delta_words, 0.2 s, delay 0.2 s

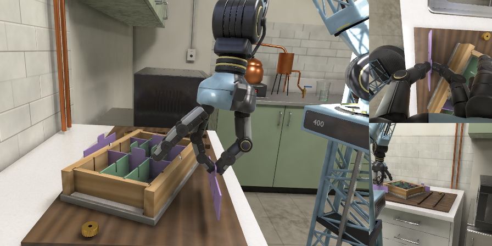R 75 212 494, -9 98 -20, -100 -9 0, 0, tips 0 -10 175, 30 115 165, 0 10 177, -30 114 165. Camera 331, 2 26 96, 100 -6 0

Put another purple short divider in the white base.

R up 27 tipaway 0t500522488i500490507m500466480r500487508
